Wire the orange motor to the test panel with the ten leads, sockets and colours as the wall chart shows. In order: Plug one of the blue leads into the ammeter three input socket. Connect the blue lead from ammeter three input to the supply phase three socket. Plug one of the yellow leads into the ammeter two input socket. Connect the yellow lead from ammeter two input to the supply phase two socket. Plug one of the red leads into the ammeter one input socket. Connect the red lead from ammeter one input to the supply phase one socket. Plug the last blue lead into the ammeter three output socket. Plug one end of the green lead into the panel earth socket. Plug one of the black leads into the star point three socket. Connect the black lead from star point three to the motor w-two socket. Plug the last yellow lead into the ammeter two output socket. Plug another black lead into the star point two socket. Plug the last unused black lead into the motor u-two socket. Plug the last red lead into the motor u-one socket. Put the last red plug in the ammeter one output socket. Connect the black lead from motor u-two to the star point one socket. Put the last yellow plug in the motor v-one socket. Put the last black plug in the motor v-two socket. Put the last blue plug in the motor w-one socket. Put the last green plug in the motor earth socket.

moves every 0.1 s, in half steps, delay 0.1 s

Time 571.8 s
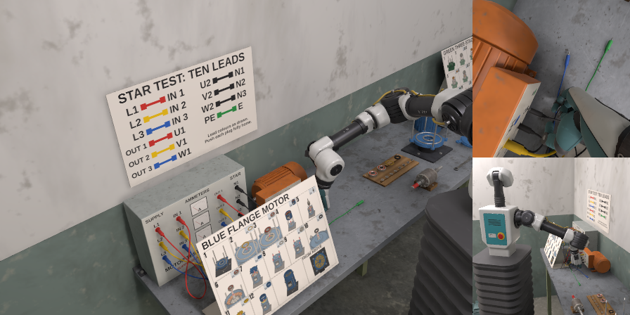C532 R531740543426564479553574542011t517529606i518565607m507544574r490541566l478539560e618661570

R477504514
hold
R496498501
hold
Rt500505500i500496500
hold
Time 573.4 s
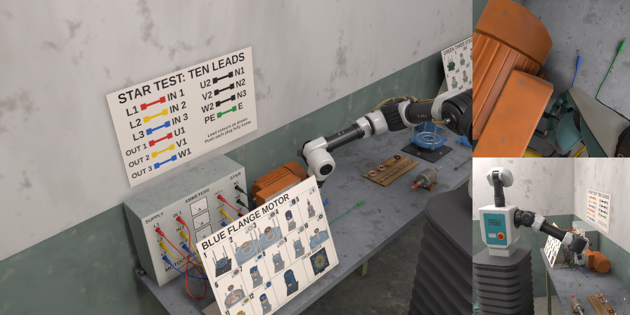C532 R526742547426564479553574542000t518536606i519556607m507544574r490541565l479539559e618666568

Rt502519489i504482488m500500497r500500497l501500497
Ri504482487m500500497r500500497
Rm500500497l500500498
Rt502517489i504483488m500500497r500500497l500500498
Rt502514492i503486491m500500497l500500498
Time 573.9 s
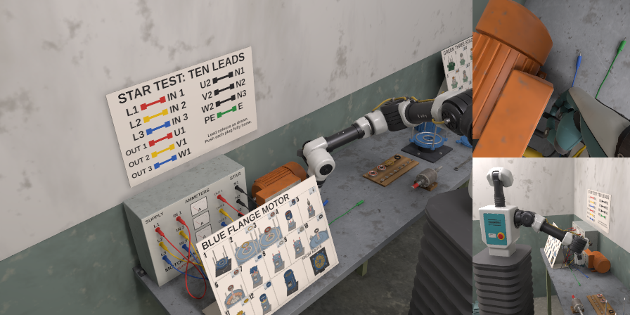C532 R526742547426564479553574542000t518536606i519555608m507544569r490541561l479540555e618666568

Rt502516490i504484489m500500497r500501497l500501498
R500498500m500500497l500501498
R495496503t502512493i503487492m500500497r500501498l500501498
R492496509t502514492i503486490m500501498
R489496512t502516491i504484489r499501499l500501499
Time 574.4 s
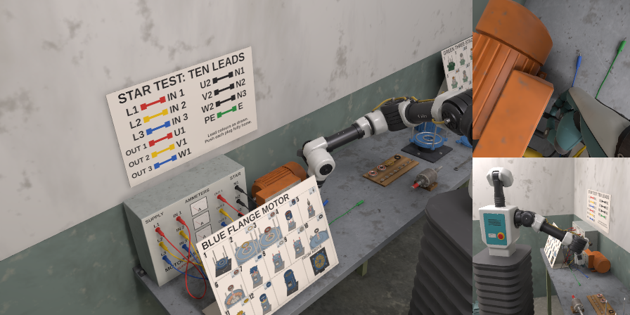C532 R526742547426564479553574542000t518536606i519555608m507544564r490541557l479541552e618666568

R487494516t503518489i504482487
R484494517t504519488i505481486r499501499
R484496517r500501499
R485496513
R490496510
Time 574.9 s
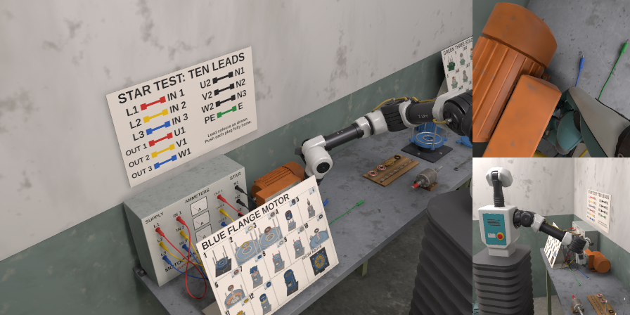C532 R525741549426564479553574541000t515537605i519556608m507545563r490543556l478542551e617667567

hold
hold
R498496500
R506498491
R506498489
hold
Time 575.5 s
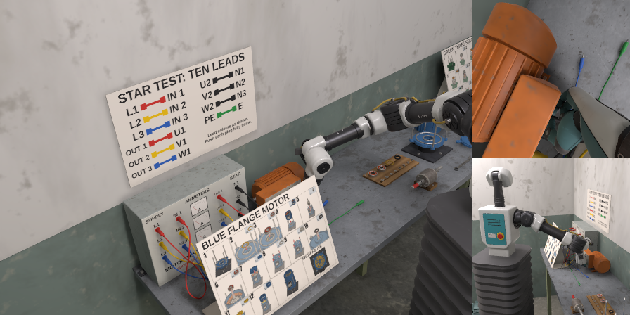C532 R525741549426564479553574541000t517537606i519555608m507545563r490543556l478542551e617666568

hold
R498496502
R493496507
R490496510
R489496512
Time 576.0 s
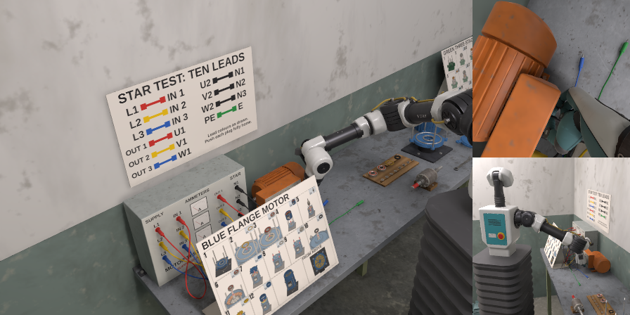C532 R525741548426564479553574541000t517537606i519555608m507545563r490543556l478542551e617667567

R489496512
hold
R495496505
R498498500
hold
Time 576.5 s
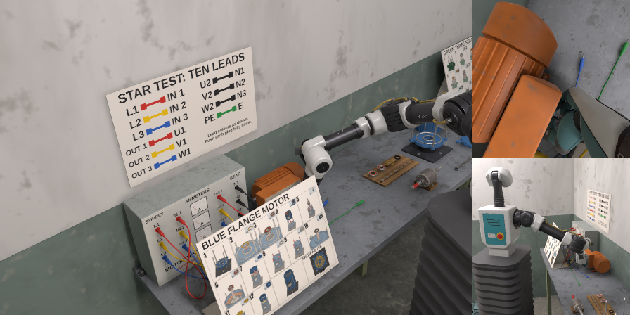C532 R525741549426564479553574541000t516537606i519555608m507545563r490543556l478542551e617667567

R498498500
hold
hold
R500498498t502510495i502490494
R503498496t499500500i500499500
R508496491t500498500i500502500
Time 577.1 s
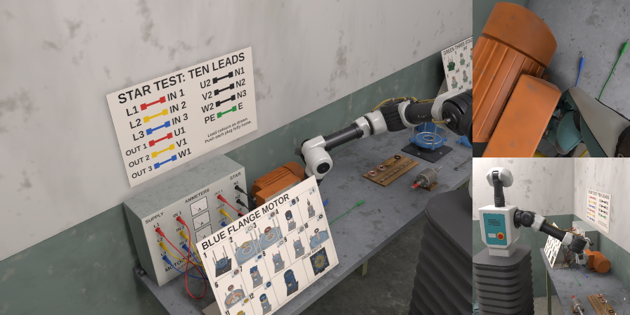C532 R525741549426564479553574541000t516537606i519555608m507545563r490543556l478542551e617667567

R517492485t500496500i500504500
R528488475t500492501i499511499m500499503r500499502l500499501
R535486470i499509499m500499507r500497503l500500503
R535488466t501497500m500498507r500498506l500499503
R534492466i499501500m499500507r500499504l501498506
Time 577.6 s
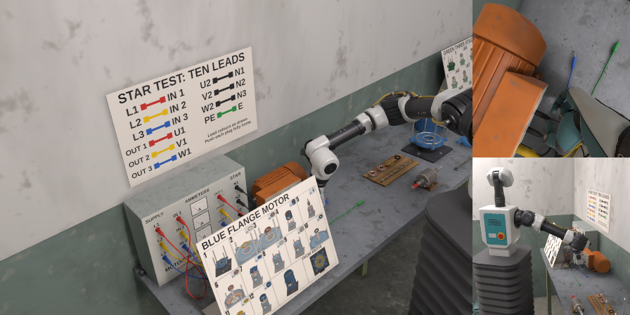C532 R530740545426564479553574542010t516529607i518564608m507544566r490541557l478541552e618661570

R528494471i500499500
R521492478i500499500m500500503r500501504l500500503
R513494484m500500502l500500502
R508496489r500500502
R506498493r500500502
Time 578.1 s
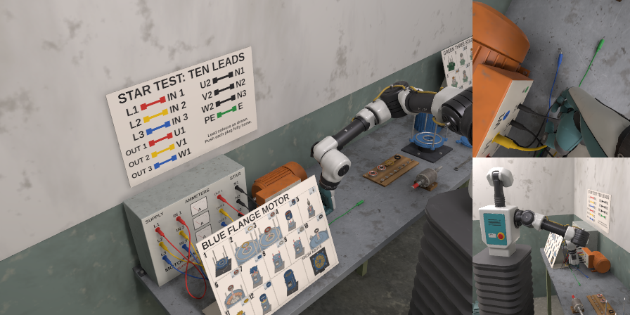C532 R536739539426564479552574542010t517529606i517565608m506543573r490541564l478540558e618656572

Rl501500501
Rr500499501
hold
hold
R502494500499508496500t500495500i500504500
R505490505496516489500
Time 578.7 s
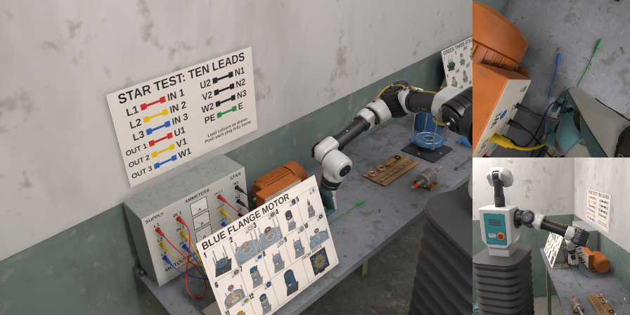C532 R537739538426564479553574542010t517529606i517565608m506543574r490540566l479539560e618655572

R509488508493522482500
R512488511490526480500
R514488511488530477500
R514488513488532477500
R514490511488530477500
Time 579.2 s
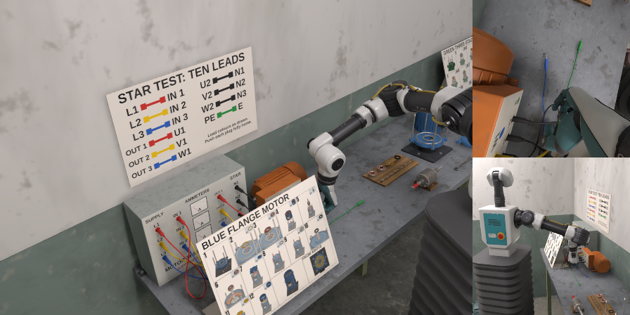C532 R540737541433574489570567524017t517524606i517569608m506544574r490540566l479539560e616655572

R514494511488530479500
R514496511488530481500
R514498511488532481500
R514498513488532481500
R514500513486532481500
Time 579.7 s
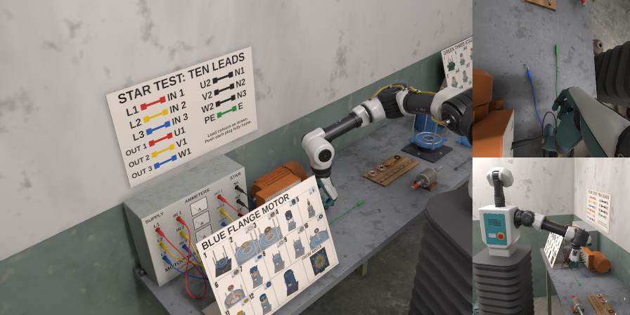C532 R544736545446584496584554495017t517524606i517569608m506544574r490540566l479539560e615657571

R516502513485532483500
R516504513485532483500
R515504515487532483500
R513506515487532485500
R513506517487534485500
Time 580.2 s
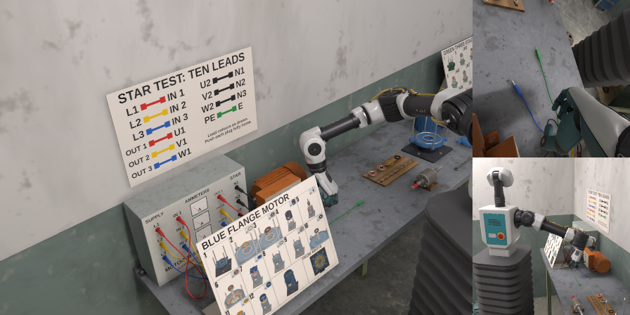C532 R549738549460592498586537464017t517524606i517569608m506544574r490540566l479539560e616659570

R513506517487534485500
R513506517486534487500
R513506517486534487500
R514506519486534489500
R512506519486534489500
